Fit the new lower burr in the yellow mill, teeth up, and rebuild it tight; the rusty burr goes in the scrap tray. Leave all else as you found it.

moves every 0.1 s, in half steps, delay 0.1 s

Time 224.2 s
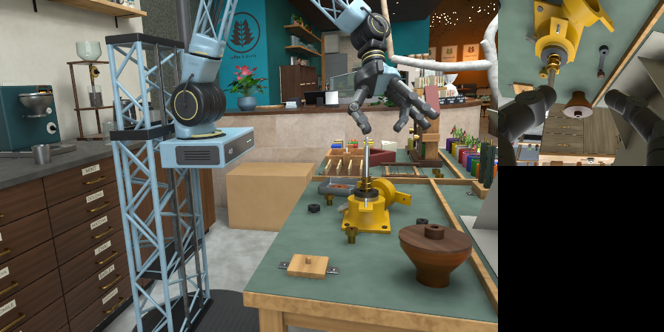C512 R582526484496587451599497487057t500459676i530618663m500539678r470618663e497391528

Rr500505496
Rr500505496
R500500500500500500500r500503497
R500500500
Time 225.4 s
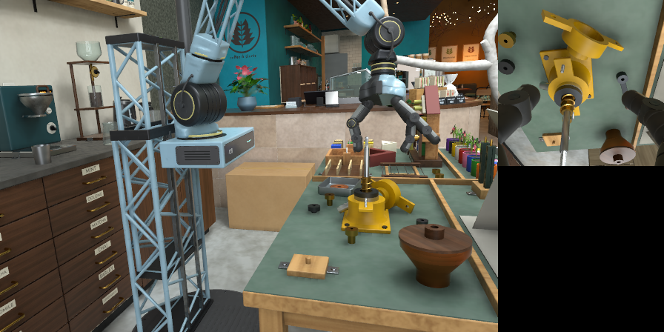C512 R582542484495599487584497446096t500440676i530625657m500559678r470624657e502396513

R495560497534548471500
R495558497525536476500
R497550496516524482500
R498528500
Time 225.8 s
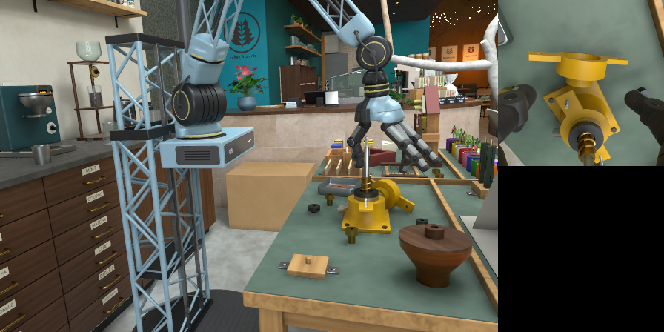C512 R581554484512599507564498423099t500438676i530625657m500560678r470624657e500400502

hold
hold
hold
R503520504
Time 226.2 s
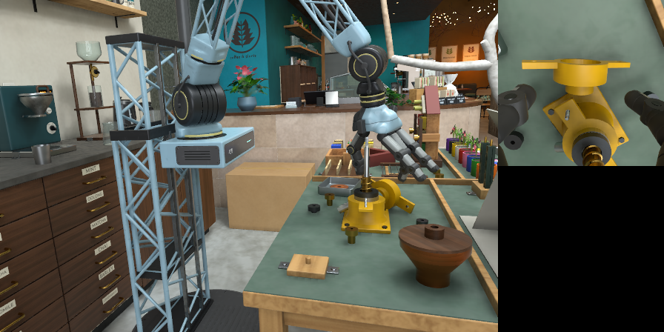C512 R581556484515599509562498421099t500438676i530625657m500560678r470624657e500400501

R507538507
R507544507502500500500
R505536505
R503530504e518516481
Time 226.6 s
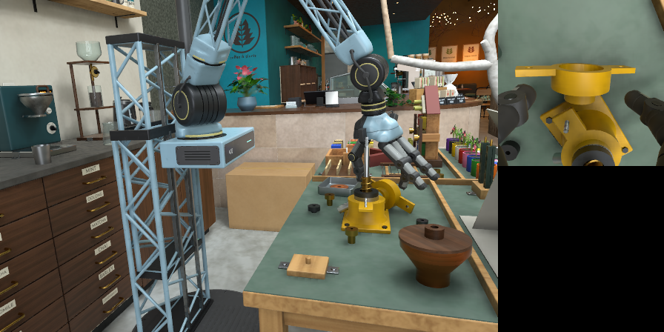C512 R583564485515598509562498421099t500438676i530625657m500560678r470624657e505404497

R505530503e518516483
R506532503e520516487
R505530503e521516491
R502518502e513510494
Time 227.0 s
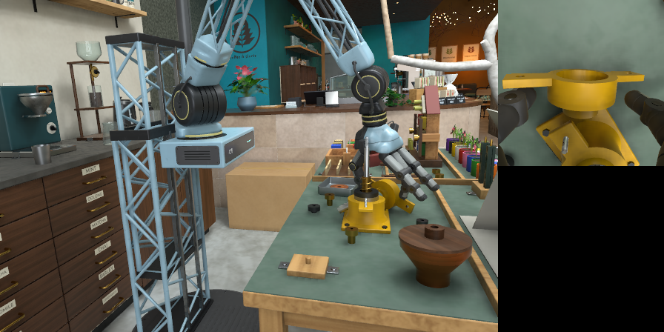C512 R584570485515598510562498421099t500438676i530625657m500560678r470624657e509408494

Re504502499
hold
hold
Rt500504500m500498500
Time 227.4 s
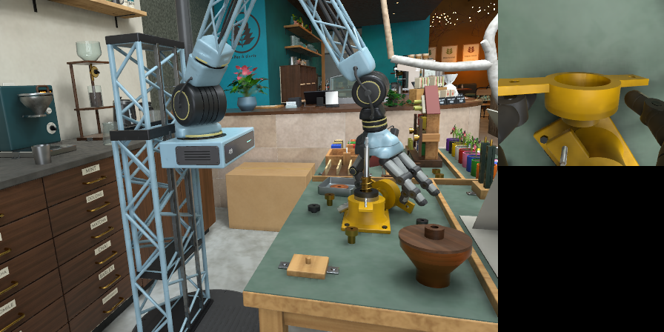C512 R584572486515598509562498421099t500438676i530625657m500560678r470624657e510408494

Rt500508500m500495500
Rt500511500m500491500
Rt500510500m500489500
Rm500489500
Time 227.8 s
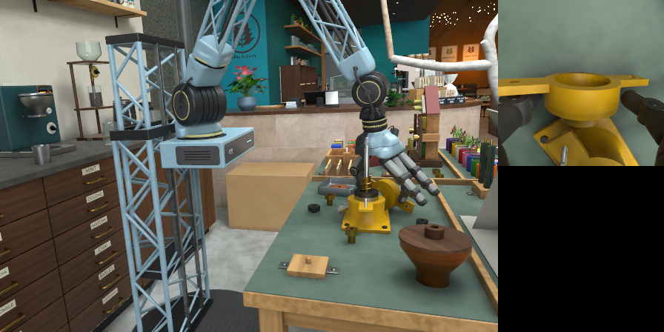C512 R584572486515598509562498421085t500446676i530625657m500554678r470624657e510408494

Rm500495500
R502500500t500499500m500495500
Rt500504500i500499500m500494500r500499501
R500498500t500512499i500496503m500482497r500494505
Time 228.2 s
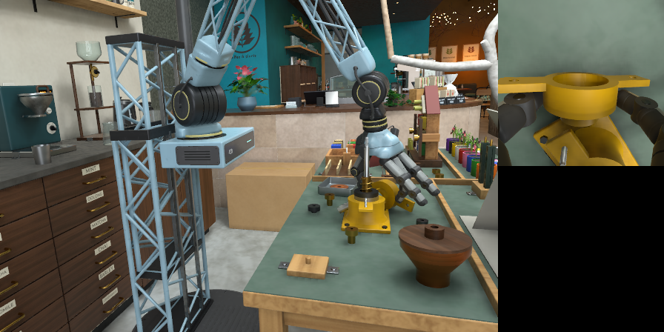C512 R584572486515598509562498421075t500448676i530625657m500547678r470624657e510408494

R500496502498500502500t500520497i500493506m500473494r500493506
R501494504495500507500t500521497i500492506m500471493r500492506
R505492507491500511500t500523496i500492506m500469493r500492506
R506488513488500516500i500492506r500492506e529492546
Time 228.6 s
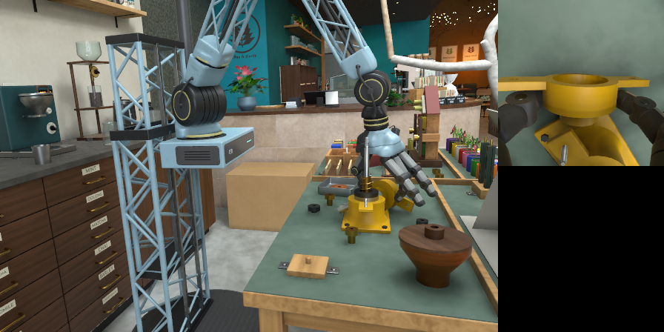C512 R584571486512599507562498421071t500451676i530617663m500545678r470617663e511407496

R506486515484500518500i500492505r500492505e531494552
R506484517483500521500i500492505r500492505e536498556
R507488519481500523500i500492505r500492505e541502559
R507492521479500525500i500492505r500492505
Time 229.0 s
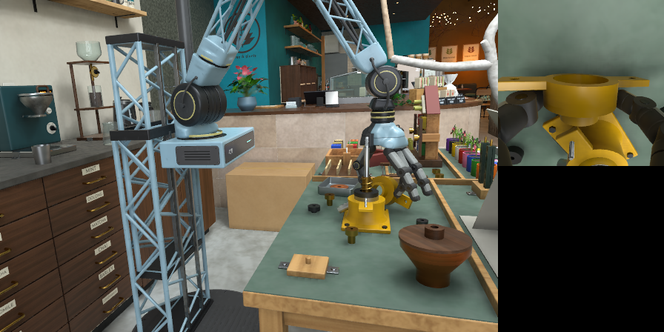C512 R585569489498600497562498421071t500451676i530607670m500545678r470607670e518407506

R505494522479500525500i500492505r500492505
R507496523479500525500i500492504r500493503
R505498523479498525500
R507500521479498525500
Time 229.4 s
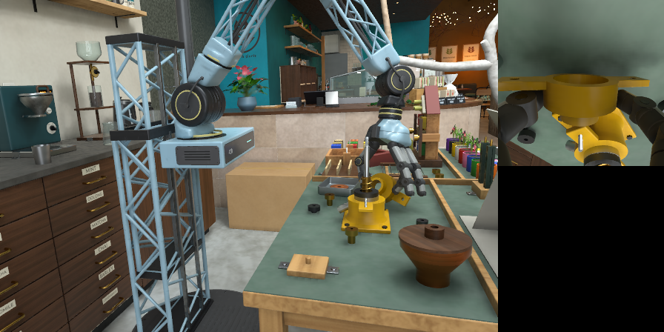C512 R585568494479596481562498422071t500451676i530597675m500545678r470597675e531410521

R507500521481500525500i500497501r500498501e556530555
R504502518481500523500
R506502517483500521500
R504502514486500518500
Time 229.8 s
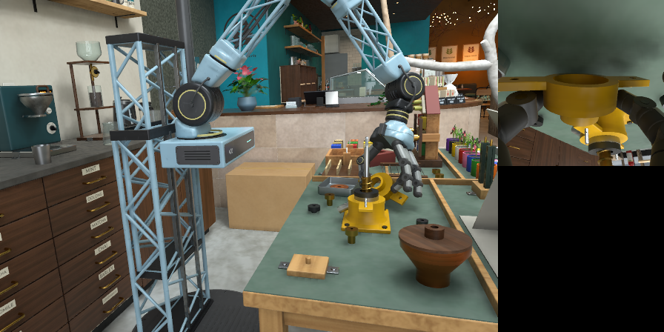C512 R586568497463588468562498422071t500451676i530594676m500545678r470595676e541416531

R505502509488500516500
R503500506
hold
hold
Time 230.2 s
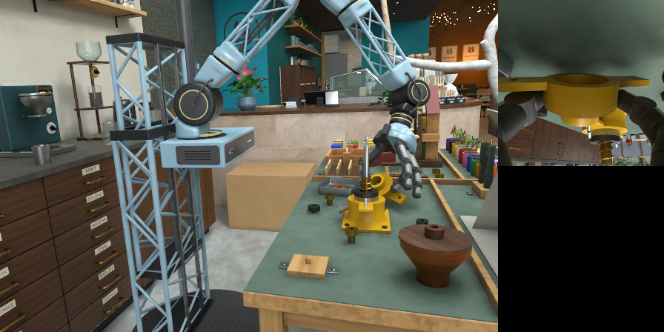C512 R587569499457583464563498422071t500451676i530594676m500545678r470595676e545420534

hold
R502506500t500519497m500470493
R500512498t500517498m500474495
R500514498t500515498m500476496
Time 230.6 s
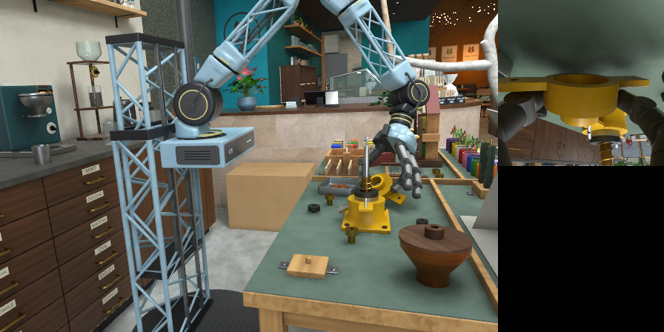C512 R587570498458583464563498422071t500451676i530594676m500545678r470595676e546421534

R502510500t500514498m500479496
R505506503m500480496
R507504505t500513499m500481497
R507504507
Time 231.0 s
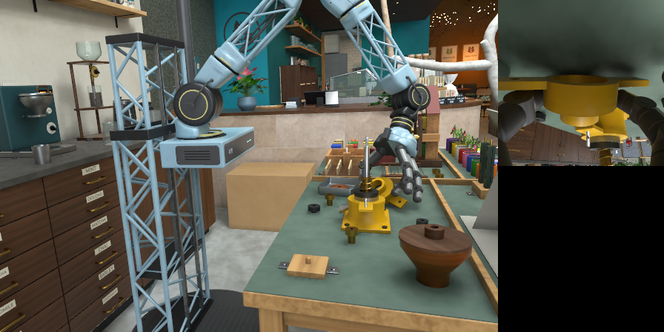C512 R587572499458583464563498422071t500451676i530594676m500545678r470595676e547422534

R509506507t500512498m500482497
R509508507t500512498
R507508507m500483497
R507508507
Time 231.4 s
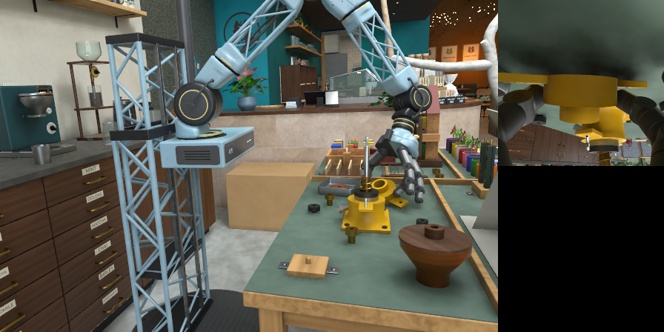C512 R590573500457583464563498422071t500450676i530594676m500545678r470595676e549424534

R507508507
R509508505
R507508505
R507508505
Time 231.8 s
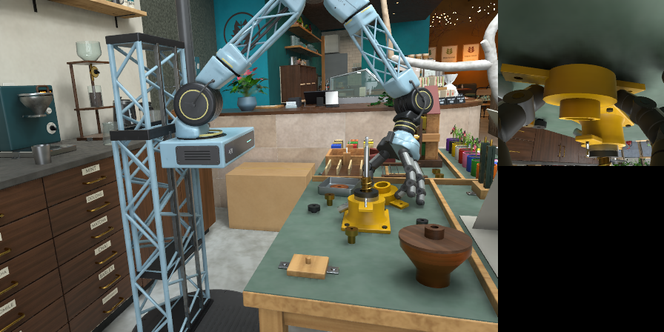C512 R591575502457583464563498422072t500451676i530594676m500546678r470595676e551426535

R505508505
R505508503
R502506502
R502506502
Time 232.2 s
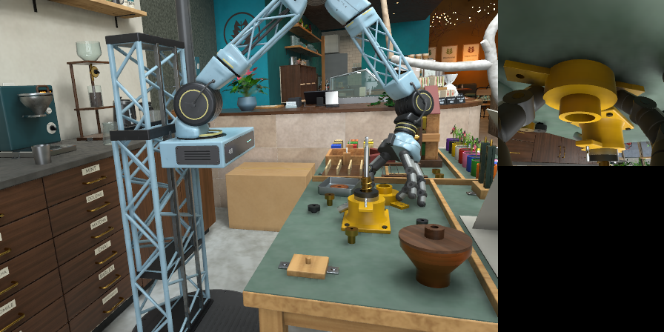C512 R592576502458583463562497422072t500451676i530595676m500546678r470595676e552427536

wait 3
Rt500505499i500499500m500491499
R500504498503498504500t500499500i500499500m500499500
Ri500500501m500501500
Ri500500501
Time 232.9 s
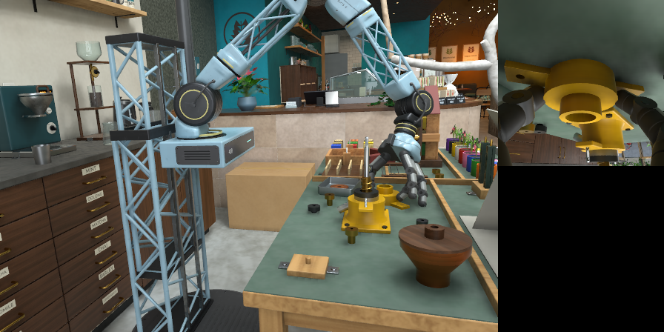C512 R592577502458583463562497422073t500450676i530595675m500547678r470595676e552427536

Rt500500501m500501500
R498500500502498502500t500499501i500499500m500501500
R498482500502490502500t500499501i500500499m500501500
R498464500502480502500t500499500
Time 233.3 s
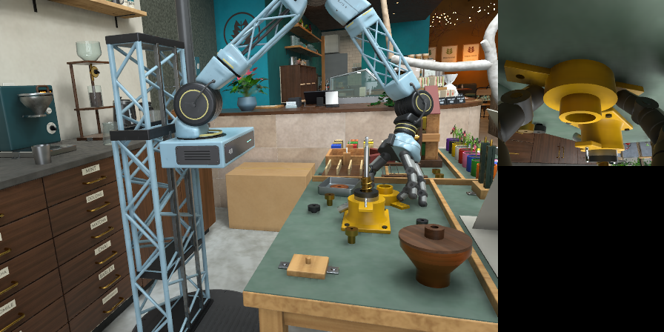C512 R592576503459583463564497423077t500448676i530596676m500548678r470595676e551426536

R496464501502456500500i500499500
R496476503504434499500t500493500i500511494m500503500r500512494e452452517
R495484505504424499500t500489500i500519489m500507500r500519489e448450515
R494486503504422497500t500489500i500518489m500509500r500519488e445450514
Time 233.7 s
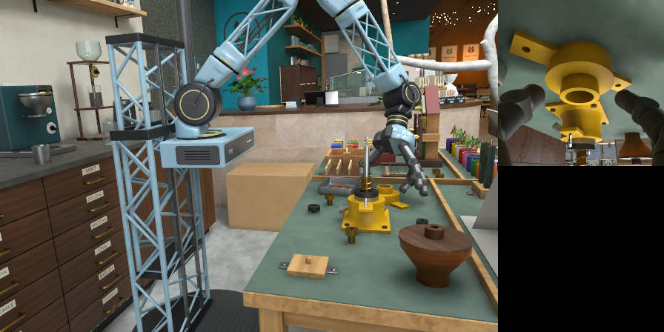C512 R592570503475584452587499451081t500445677i530601673m500550678r470601674e542416539

R494486501504422497500t500492499i500513491r500516489
R494486501504422499500i500509494m500504500r500512491
R492486501504424499500i500507495r500509493
R490486501504428499500t500501500i500506496
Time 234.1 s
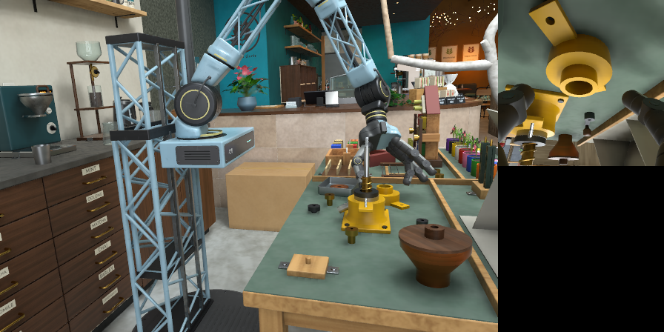C512 R592568503501585448600499500098t500436676i530617662m500557678r470619661e533408541

R492490501504456499500i500504496
R498498500502484500500t500502500
R502502500t500502500r500501499
Rt500503500i500505496
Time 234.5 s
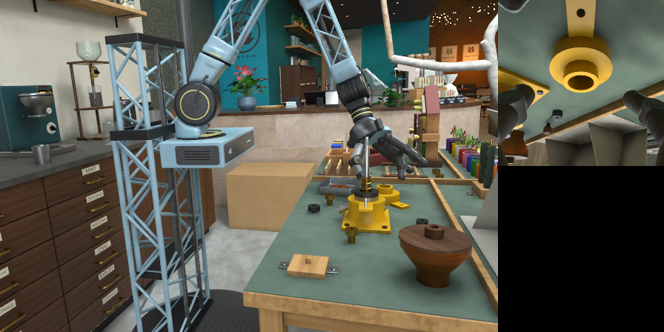C512 R591566503519587454594498534098t500436676i530622660m500558678r470624658e525403542

Ri500505496
hold
R500508498500502500500
R500520498500504500500
